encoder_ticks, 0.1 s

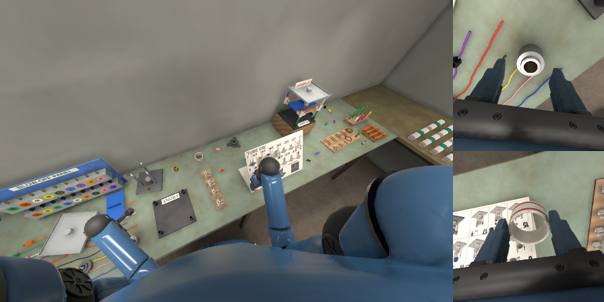R joints 3 -9 126 0 -112 -15, 381 -230 177, 9 -1 -100, -21 98 -3, 57. L joints 44 -10 112 -4 -101 88, 279 428 88, -5 5 -100, -74 -67 0, 64. Torso joints 785. Base. Camera 102 -14 902, 58 -11 -81, -19 -98 0
2079,1950,3484,2047,770,1876,57,2547,1930,3317,2002,899,3047,64,785,0,0,2048

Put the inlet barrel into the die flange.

2079,1950,3484,2047,770,1876,45,2556,1922,3314,1996,909,3058,64,785,0,0,2048
